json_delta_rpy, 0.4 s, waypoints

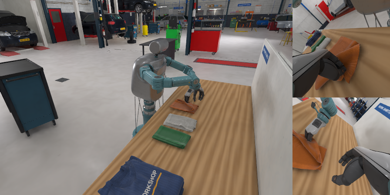R 554 -219 968, -4 -7 -100, 53 84 -8, 46, tips 15 16 124, 21 77 125, 4 77 125. L 434 -11 815, 0 0 -100, 26 96 0, 0, tips 14 -49 120, 21 -52 124, 4 -49 122. Base. Camera 704 -1514 1623, -39 80 -45, 90 43 -3

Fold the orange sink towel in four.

{"right": {"position": {"x": 0.2, "y": -0.2, "z": 0.1}, "thumb": {"thumb_x": 0.1, "thumb_y": -0.3, "thumb_z": 0.0}, "index": {"index_x": -0.2, "index_y": -0.2, "index_z": -0.3}, "middle": {"middle_x": 0.0, "middle_y": 0.1, "middle_z": 0.0}}, "left": {"position": {"x": -2.5, "y": -3.0, "z": 22.4}, "rotation": {"roll": 2.8, "pitch": -0.9, "yaw": -1.4}, "thumb": {"thumb_x": 6.1, "thumb_y": -24.2, "thumb_z": -13.9}, "index": {"index_x": -2.0, "index_y": 22.5, "index_z": -11.7}, "middle": {"middle_x": 0.5, "middle_y": 6.4, "middle_z": -3.1}}, "base": {"forward": -0.1, "left": 0.0, "turn_left": 0.0}}
